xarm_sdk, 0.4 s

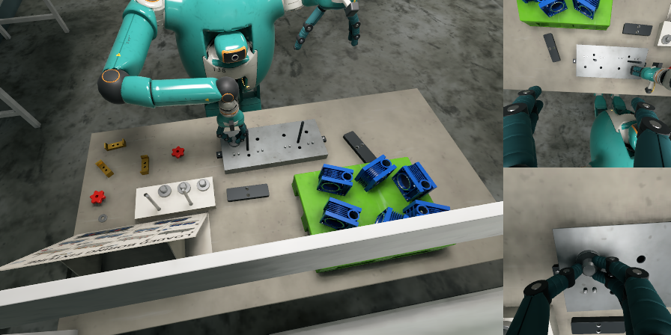R 380 -34 58, 1 1 -100, 0 100 1, 12, tips 0 -14 144, 12 15 146, -12 14 146. L 370 237 405, 0 0 -100, 0 -100 0, 126, tips 0 75 145, 12 -74 147, -12 -74 147. Base. Camera 949 -52 822, -50 7 -87, 17 99 -1
right.set_servo_cartesian([379.6, -34.2, 57.9, 179.6, 0.3, 180.0])
right.set_gripper_position(78)
right.move_thumb(0.0, -14.2, 144.2)
right.move_index(11.5, 15.0, 145.8)
right.move_middle(-11.5, 13.9, 145.7)
left.set_servo_cartesian([370.0, 236.6, 405.1, 179.9, 0.0, 0.0])
left.set_gripper_position(850)
left.move_thumb(0.0, 75.1, 145.4)
left.move_index(11.5, -74.1, 146.5)
left.move_middle(-11.5, -74.1, 146.5)
base.move(0.0, 0.0, 0.0)

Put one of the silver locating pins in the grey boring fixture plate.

right.set_servo_cartesian([379.6, -34.1, 57.7, 179.7, 0.4, 180.0])
right.set_gripper_position(86)
right.move_thumb(0.0, -16.1, 144.4)
right.move_index(11.5, 16.7, 145.9)
right.move_middle(-11.5, 15.6, 145.9)
left.set_servo_cartesian([370.2, 236.7, 405.0, 179.9, 0.0, 0.0])
